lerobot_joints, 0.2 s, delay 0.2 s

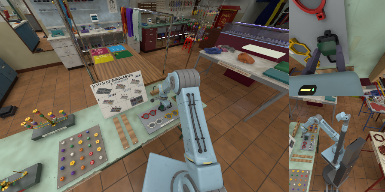R joints -23 50 -3 93 -7 43 53, 585 198 37, 0 0 -100, 72 70 0, 44. Torso joints 550. Base. Head 15 46. Camera 18 206 713, 67 18 -72, 26 -97 0
{"j1.pos": -22.8, "j2.pos": 50.3, "j3.pos": -3.1, "j4.pos": 93.0, "j5.pos": -7.4, "j6.pos": 42.7, "j7.pos": 52.7, "grip.pos": 61, "t1.pos": 550.0, "forward.pos": 0.0, "left.pos": 0.0, "turn_left.pos": 0.0, "pan.pos": 14.8, "tilt.pos": 45.9}

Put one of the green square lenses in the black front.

{"j1.pos": -23.1, "j2.pos": 50.5, "j3.pos": -3.4, "j4.pos": 93.0, "j5.pos": -7.7, "j6.pos": 42.5, "j7.pos": 52.8, "grip.pos": 56, "t1.pos": 550.0, "forward.pos": 0.0, "left.pos": 0.0, "turn_left.pos": 0.0, "pan.pos": 14.6, "tilt.pos": 46.0}
